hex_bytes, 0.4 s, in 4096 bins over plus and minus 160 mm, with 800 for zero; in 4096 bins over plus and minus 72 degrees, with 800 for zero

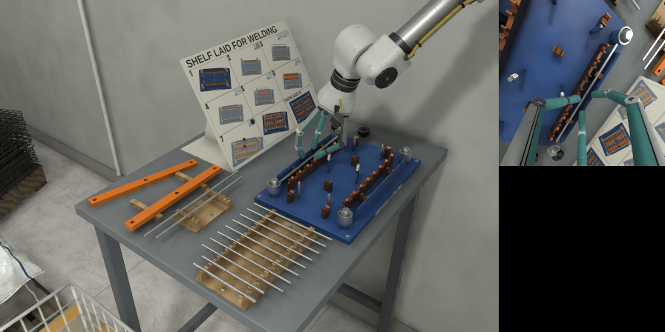R 138 585 950, -24 95 19, -74 -31 60, 31, tips 0 -10 199, 24 14 200, -24 14 200. Base. Camera 640, -2 55 84, 100 3 0

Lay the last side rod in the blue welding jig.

AA691379D85D8CE524D0F8008167FE8117FC801800800800800800800
